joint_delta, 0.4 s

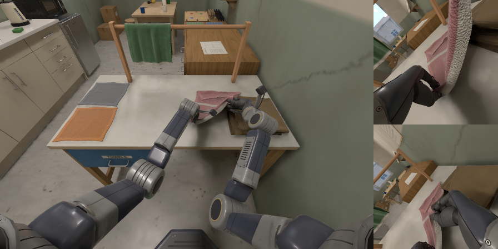R joints -30 32 49 95 7 -57 59, 655 -205 996, 70 64 -31, 59 -77 -26, 0, tips 15 42 124, 22 53 126, 3 49 126, -12 47 122, -28 49 109. L joints -23 52 -5 43 -9 -54 20, 682 -47 841, 9 -2 -100, -98 17 -9, 0, tips 15 -35 124, 22 -50 125, 8 -50 125, -12 -47 121, -28 -49 109. Torso joints 576. Base. Head 0 48. Camera 113 -1 1435, 67 0 -75, 0 -100 0

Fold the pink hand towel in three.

R505541487501451448519500t507543473i496474486m503486491r500500500l500500500 L528453502630510463461501t506456475i495525486m496512493r500500500l500499500 B500500500 E500500
